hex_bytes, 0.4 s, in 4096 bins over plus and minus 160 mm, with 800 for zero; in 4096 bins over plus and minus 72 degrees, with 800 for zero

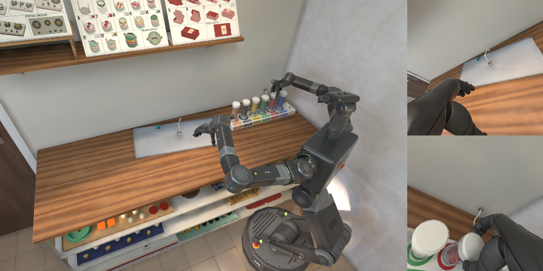R 600 1049 1644, 0 100 0, -14 0 99, 51, tips 14 12 124, 24 77 126, 7 78 125, -10 41 57, -22 41 52. L 57 955 1011, 0 100 0, 69 0 -72, 96, tips 15 12 123, 21 -106 124, 4 -106 125, -13 -107 122, -28 -104 102. Base. Camera 2064, 3 68 74, 100 -4 0

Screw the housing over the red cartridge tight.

7F87FC80980A80CD4BA0C80080080080080080080080080080180C7F37FD8027F37FC802800800800800000800800800800800800800800800800800800800800800800800800
